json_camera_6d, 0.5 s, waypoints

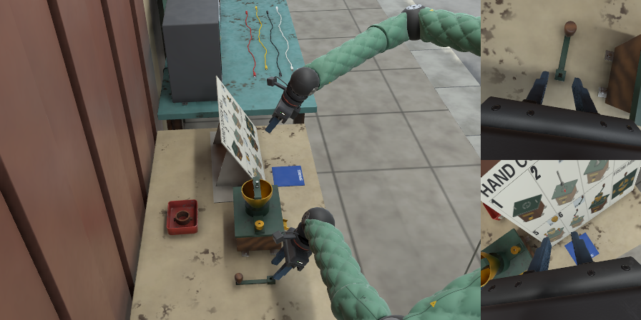R 102 -116 1645, -44 58 69, 32 -61 72, 36. L 106 313 1435, -49 69 54, -4 -63 77, 42. Camera 1220, -3 -77 -64
{"right": {"position": [0.102, -0.116, 1.645], "rotation": [-0.837, -0.542, -0.082, 0.324, -0.610, 0.723], "gripper": 0.036}, "left": {"position": [0.106, 0.313, 1.435], "rotation": [-0.873, -0.353, -0.336, -0.042, -0.631, 0.774], "gripper": 0.042}}

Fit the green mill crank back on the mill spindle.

{"right": {"position": [0.102, -0.116, 1.644], "rotation": [-0.837, -0.541, -0.083, 0.323, -0.610, 0.723], "gripper": 0.036}, "left": {"position": [0.107, 0.328, 1.447], "rotation": [-0.873, -0.357, -0.334, -0.038, -0.632, 0.774], "gripper": 0.042}}
